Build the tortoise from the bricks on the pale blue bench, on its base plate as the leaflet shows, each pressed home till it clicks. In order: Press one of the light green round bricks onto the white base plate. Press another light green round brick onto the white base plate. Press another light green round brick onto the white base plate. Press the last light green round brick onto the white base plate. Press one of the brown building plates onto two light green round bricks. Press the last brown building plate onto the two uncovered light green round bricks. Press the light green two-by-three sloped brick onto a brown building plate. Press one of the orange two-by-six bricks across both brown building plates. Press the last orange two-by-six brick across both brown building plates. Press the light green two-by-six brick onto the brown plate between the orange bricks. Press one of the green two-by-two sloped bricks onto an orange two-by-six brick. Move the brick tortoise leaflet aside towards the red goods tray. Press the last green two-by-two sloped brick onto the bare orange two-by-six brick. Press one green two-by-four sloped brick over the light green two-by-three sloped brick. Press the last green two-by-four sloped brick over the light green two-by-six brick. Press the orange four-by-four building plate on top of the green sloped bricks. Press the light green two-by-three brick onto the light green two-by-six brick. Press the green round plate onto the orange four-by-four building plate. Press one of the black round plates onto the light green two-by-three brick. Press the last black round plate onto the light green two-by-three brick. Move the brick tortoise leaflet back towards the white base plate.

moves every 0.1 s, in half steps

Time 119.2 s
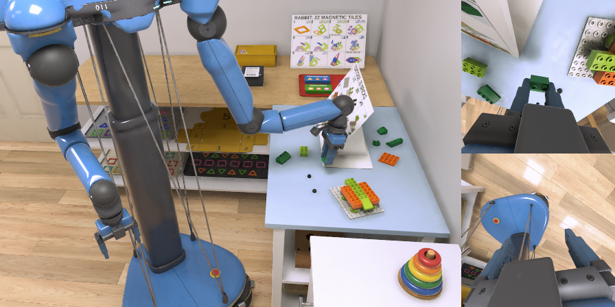C538 R407742442500600500417500444094e361669506 L584734528486599498517500401030e512682525

L533492403499496499500
L533490403499496499500
L532490404500494500500
L533490405500494500500
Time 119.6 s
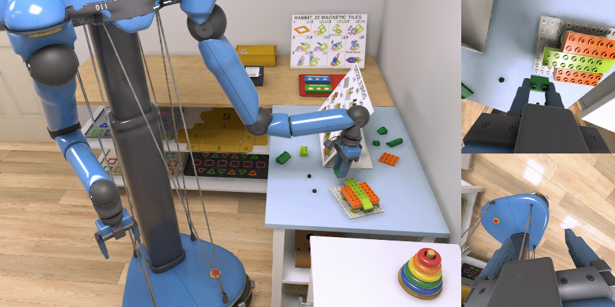C538 R407742442500600500417500444094e361669506 L591732507486599498521501402030e519679519

L532492407497496500500
L529498415497496500500
L520510440
L511520464499498499500
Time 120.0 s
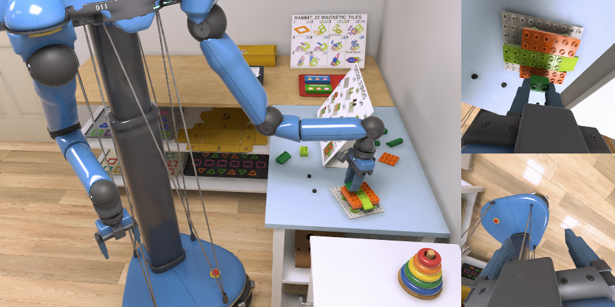C538 R407742442500600500417500444094e361669506 L596733491486599497523500403030e526675512

L505516483
L503506494
hold
hold
hold
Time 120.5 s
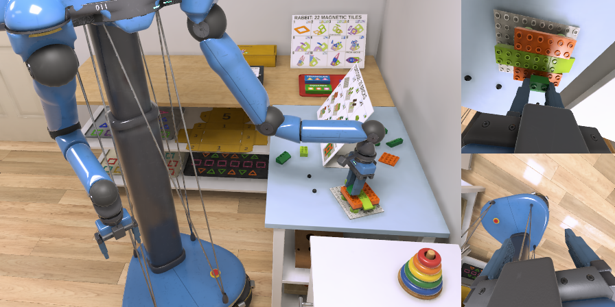C538 R407742442500600500417500444094e361669506 L597734490486599496524499403030e527674511

L500502503
L499504504
L499508504
L499512501
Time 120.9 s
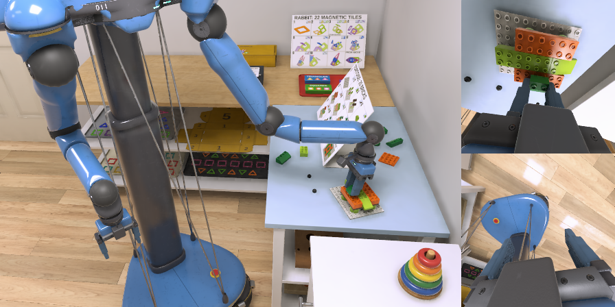C538 R407742442500600500417500444094e361669506 L597736490486599496524499403030e527674511

L500512500
L500512500
L500518500501500501500
L499524501
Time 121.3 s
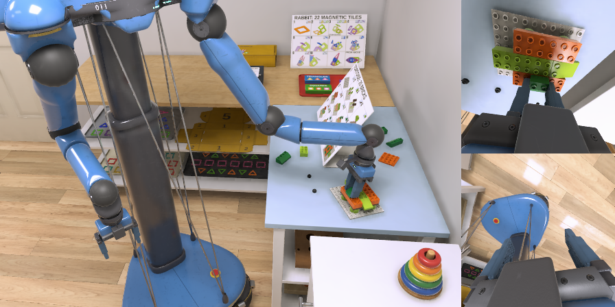C538 R407742442500600500417500444094e361669506 L597738490486599497524500403030e527674511

L497524500
hold
hold
L499510501
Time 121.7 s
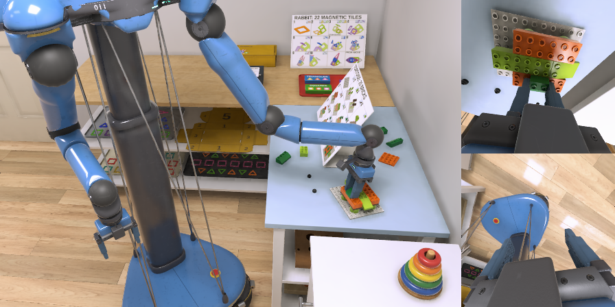C538 R407742442500600500417500444094e361669506 L597739490486599497524500403030e528674511

L499502501500500500510
L497500500500500500509
hold
L497500500
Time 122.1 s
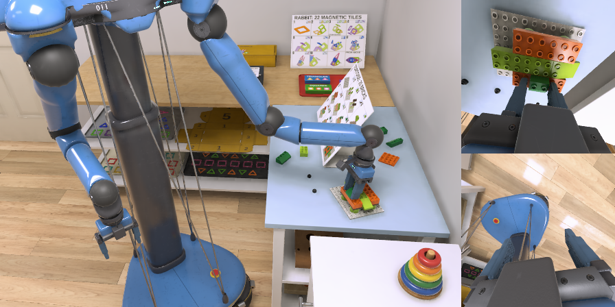C538 R407742442500600500417500444094e362669506 L596739490486599497524500403039e527674511

L500494500
L501478501
L499460504
L492458520
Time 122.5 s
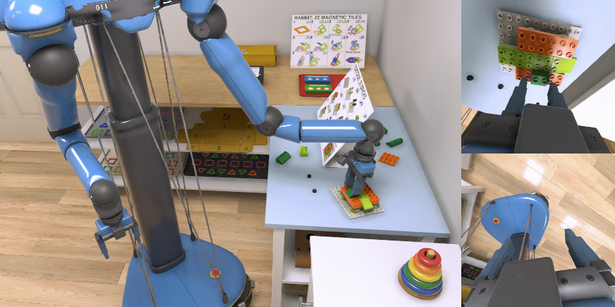C538 R407742442500600500417500444094e361669506 L596733491487599496524500403039e526675511

L483466536500500500540
L480476542
L484486537
L491494522
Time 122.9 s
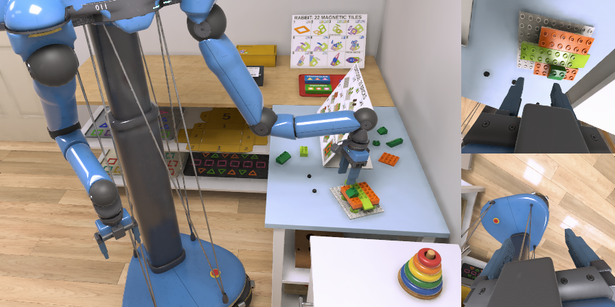C538 R407742442500600500417500444094e361669506 L593728499487599496524500403058e522677515

hold
hold
hold
hold
hold
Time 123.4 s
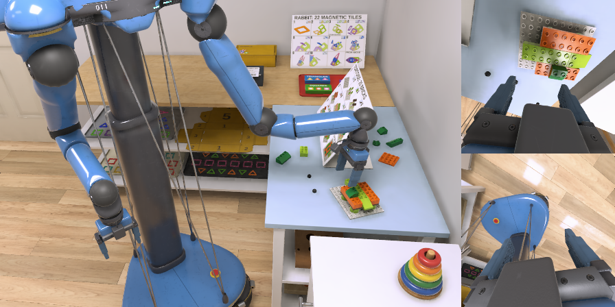C538 R407742442500600500417500444094e361669506 L593728499487599497524500403079e522677515

B502500500
B509501500
B519502500
B527504500
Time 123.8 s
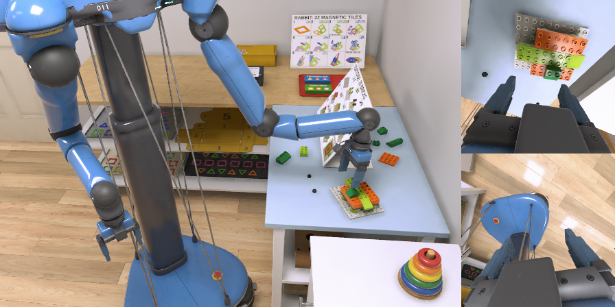C538 R410742439500600500417500444094e364669503 L595728496487599496524499403079e524677512

B533504499
B535505499
B533504500
B527504500
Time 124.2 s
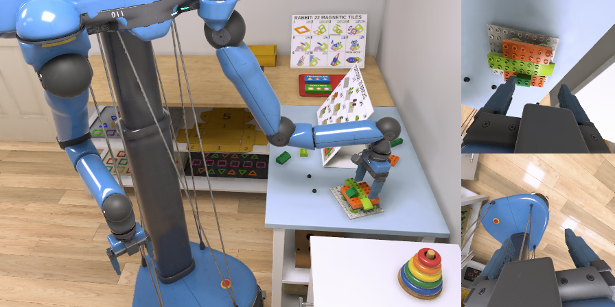C538 R421742426500600500417500444094e374669492 L606729483486599497524500403079e534677501

B520503500
B511502500
hold
hold
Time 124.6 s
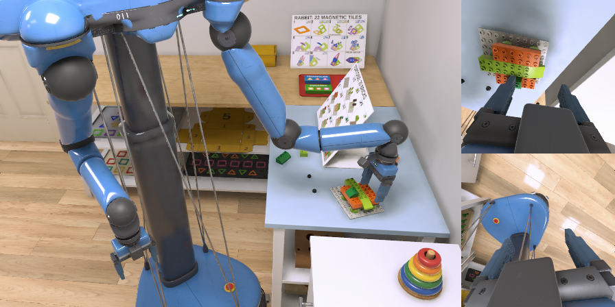C538 R423742423500600500417500444094e378669487 L609728480486599497524500403079e538677496

L512482525504494498500 B500500500
L530468550510488495500
L545460566512484492500
L550456576515482492500
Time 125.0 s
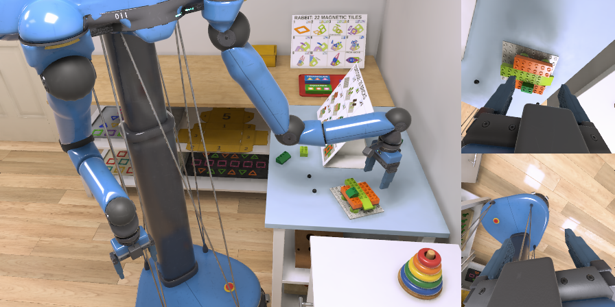C538 R423742423500600500417500444094e378669488 L616721492490600503533506406079e542675498

L553450581517482494500
L550448584517480494500
L550446584517480494500
L550448584518480495500
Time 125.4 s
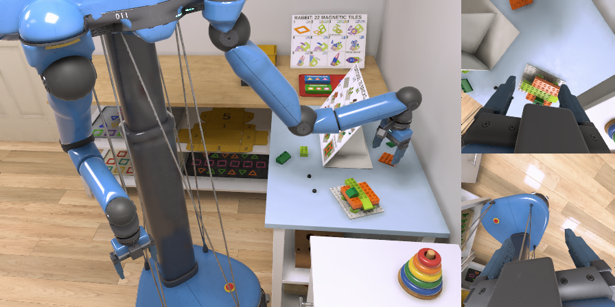C538 R423742423500600500417500444094e378669487 L628710510494599514547515413079e552670502

L551448583518478498500
L550448582518478498500
L550446584518478495500
L549448583518480495500
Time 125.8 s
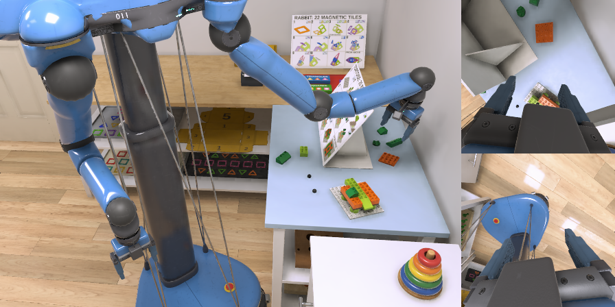C538 R423742423500600500417500444094e378669487 L639699529493596526561525425079e563660507

L549446583518478498500
L546446583518478501500
L544448585518478501500
L539450588520476499500
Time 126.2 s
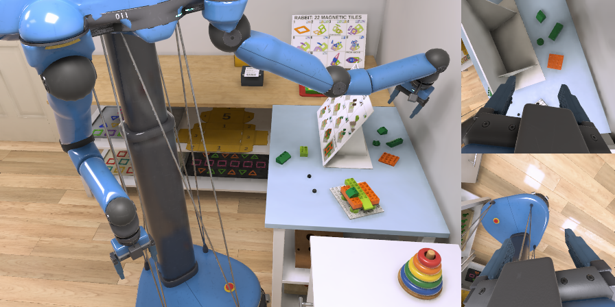C538 R423742423500600500417500444094e378669487 L649687547487592537573535441079e576642513

L518456593520474499500
L493464599518474501500
L466476599517476502500
L447488593517478502500
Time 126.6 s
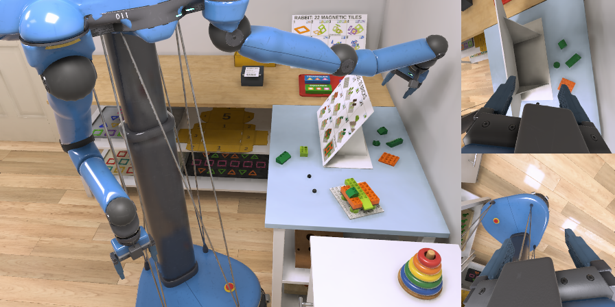C538 R423742423500600500417500444094e378669487 L645680569478586546582542461079e581629522

L435496587516478504500
L431496586516478504500
L432498582514480505500
L438498576513482504500
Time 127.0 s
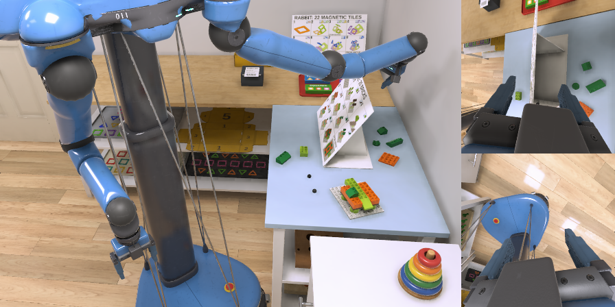C538 R423742423500600500417500444094e378669487 L631680587468580551585548479079e575637530

L449498564510484504500
L461498548509486502500
L478498523506492503500
L492500506
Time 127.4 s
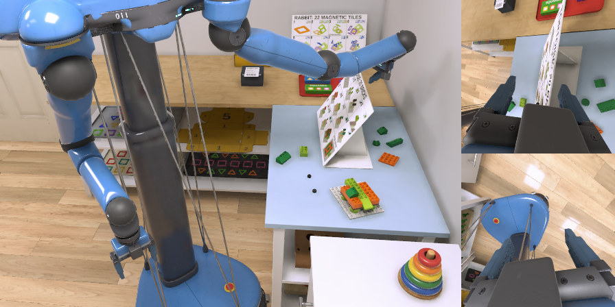C538 R423742424500600500417500444094e378669487 L624680596462577552586550489079e573639534

hold
hold
hold
hold
L500518500
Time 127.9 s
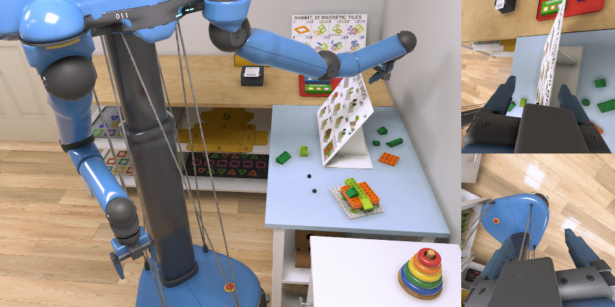C538 R423742423500600500417500444094e378669487 L624680596462576552586550489079e573639534

L500538500
L500554500
L501558501
L500546500
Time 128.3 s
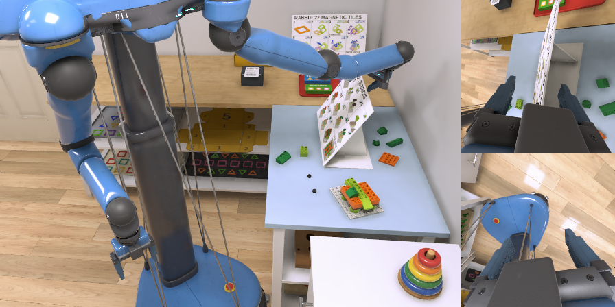C538 R423742423500600500417500444094e378669487 L624691596462576552586550489079e573638535

L501530499
L501514499
hold
hold
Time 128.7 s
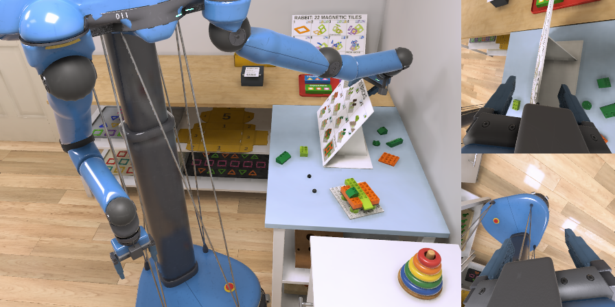C538 R423742423500600500417500444094e378669487 L624695596462576552586550489079e574637535

L500500500500500500460
L500500500500500500460
L500500500500500500460
L500500500500500500460
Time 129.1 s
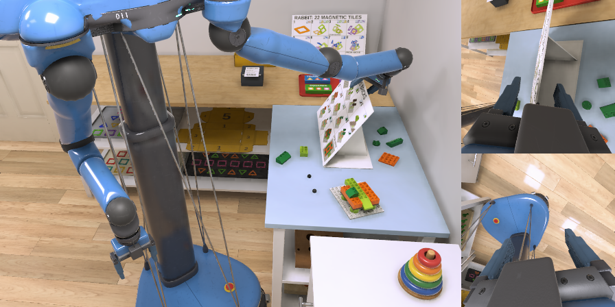C538 R423742423500600500417500444094e378669487 L624695596462576552586550489055e574636535

L500498500500500500460
L500498500500500500460
L499500501500500500461
hold
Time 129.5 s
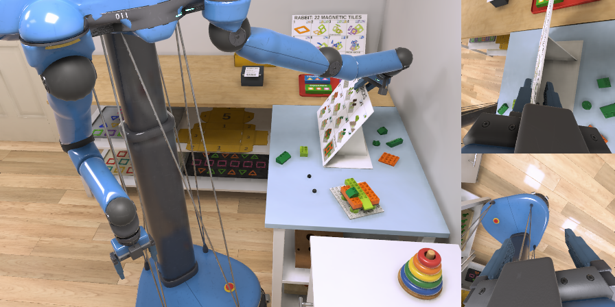C538 R423742423500600500417500444094e378669487 L624695596462576552586550489018e574636535

hold
hold
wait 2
L501494499
L500468500
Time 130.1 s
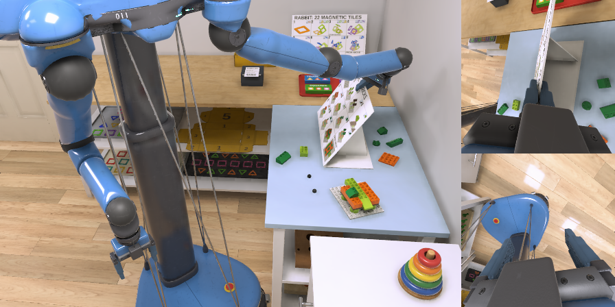C538 R423742423500600500417500444094e378669487 L624695596462576552586550489007e574637535

L499440501500504500500
L495436514500516500500
L488450527501528501500
L486468536501534501500
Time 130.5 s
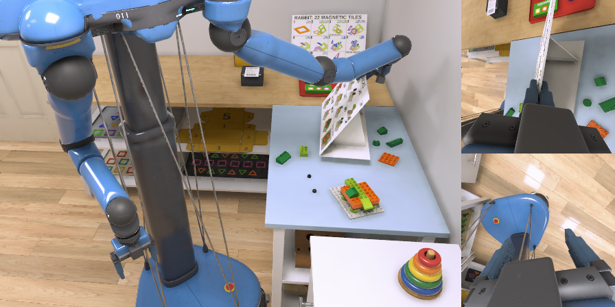C538 R423742423500600500417500444094e378669487 L623683599469577556584550478007e569645534

L486484539501536501500
L487494537501536501500
L489498536501538501500
L489498536501538501500
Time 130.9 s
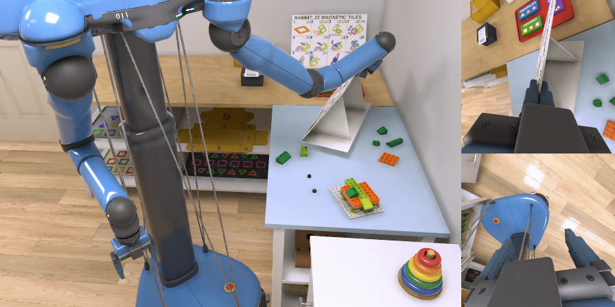C538 R423742424500600500417500444094e378669487 L621682607486577563574550455007e560655535

L489498536500536500500
L489500533500536500500
L489500533501536501500
L489502533500536503500
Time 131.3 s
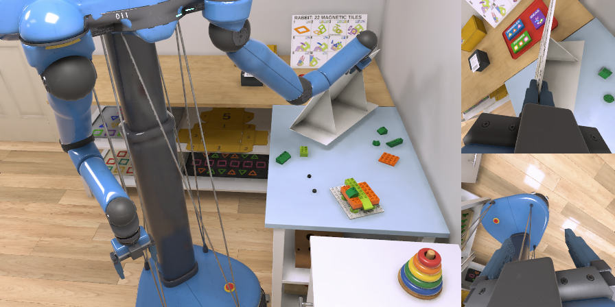C538 R423742423500600500417500444094e378669487 L619682615505577564559550436007e551662537

L489502533500536503500
L489500533501536501500
L487500532501536501500
L487500532501536501500
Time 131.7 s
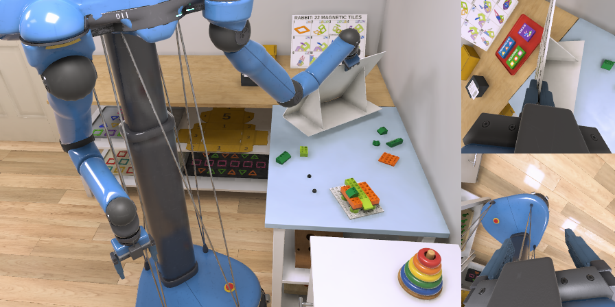C538 R423742423500600500417500444094e378669487 L617683622523577560538550422007e544665540

L487502532501536501500
L487500532500536500500
L487500529500534500500
L492498517501520501500
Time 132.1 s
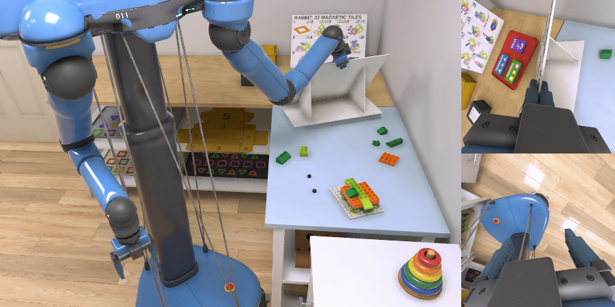C538 R423742423500600500417500444094e378669487 L614684629539577551515549414007e539666545

hold
L500496497501500501500
L500498497
L499500499
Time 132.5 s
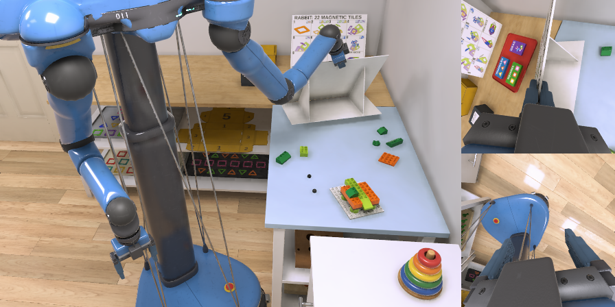C538 R423742423500600500417500444094e378669487 L614683630540577550512550414007e539666546

L499514499
L500528497
L500534497
L500534497
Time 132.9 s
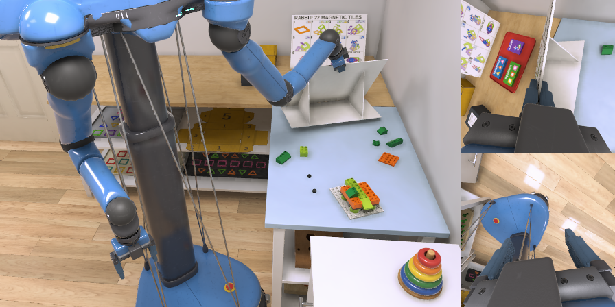C538 R423742424500600500417500444094e378669487 L614689630540577551513550414007e538667544

L500530497
L499522499
L499512499
L497506500
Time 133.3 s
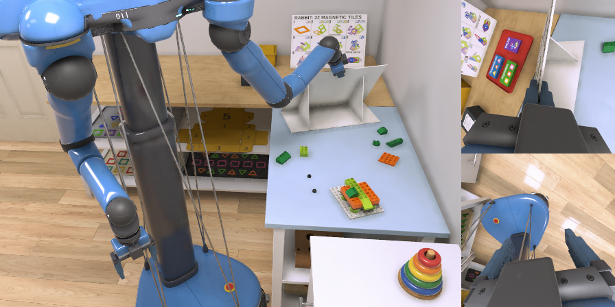C538 R423742423500600500417500444094e378669487 L614695629540576551513550414007e537668543

L499502499
hold
hold
hold
L499502501499502501540
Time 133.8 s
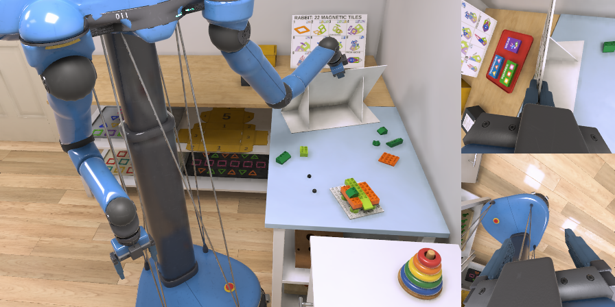C538 R423742423500600500417500444094e378669487 L614695629540576551513550414007e537668543

L499502501499502501540
L500502500500500500540
L500500500500500500540
L500500500500500500535
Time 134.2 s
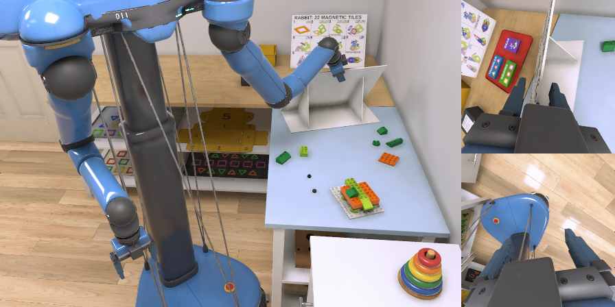C538 R423742423500600500417500444094e378669487 L614695629540576550512550414051e536668543

hold
hold
hold
L500488500
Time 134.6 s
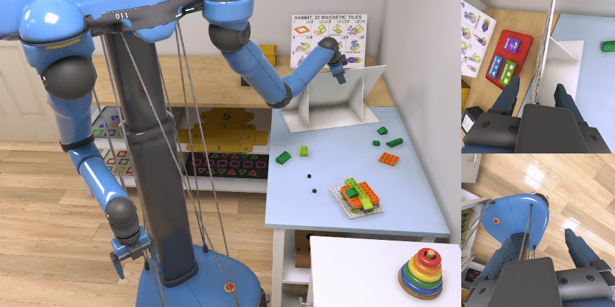C538 R423742423500600500417500444094e378669487 L614695629540576550512550414065e537668543

L500468500
L500444500
L500424500
L504438484499500501500
